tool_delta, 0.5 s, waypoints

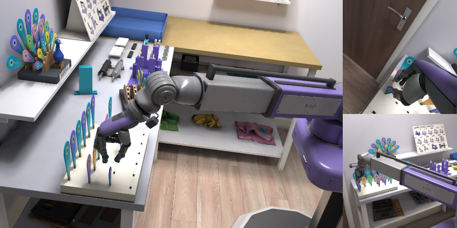R -94 605 765, 0 100 -10, -100 0 -2, 15, tips 15 32 122, 24 63 123, 6 63 123, -8 32 78, -18 32 70. Base. Camera 698, 5 51 86, 99 -11 0

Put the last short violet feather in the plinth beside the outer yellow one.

R503501512500501500501t500501499i500499500m501500500r500500499l500500501 B500500500
